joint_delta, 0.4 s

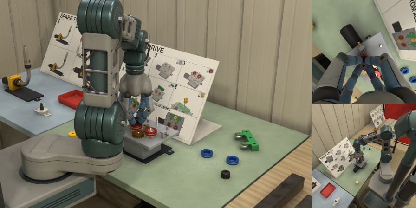R joints 54 -86 0 124 0 56 105, 406 19 955, -1 0 -100, 28 -96 0, 18, tips 0 -19 156, 17 0 157, 0 18 157, -20 0 157. Torso joints 575. Base. Camera -474 -1022 1631, 62 66 -42, 73 -68 -1

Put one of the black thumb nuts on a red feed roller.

R519481511492501495984486t500512494i478499487m499478487r522499487 B500500500
